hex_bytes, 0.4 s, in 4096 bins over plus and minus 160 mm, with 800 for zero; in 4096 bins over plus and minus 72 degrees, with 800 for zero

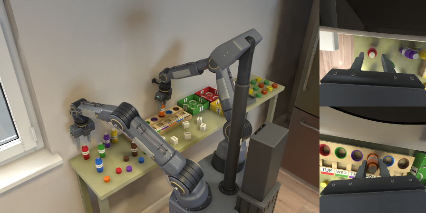R -10 955 1530, -13 99 10, 58 0 82, 32. L -403 947 1201, -10 99 12, 76 0 65, 48. Camera 1053, -1 53 85, 100 2 0

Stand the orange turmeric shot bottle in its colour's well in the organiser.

7FD7F081F800800800BC17FC7F38297FF8008078FE
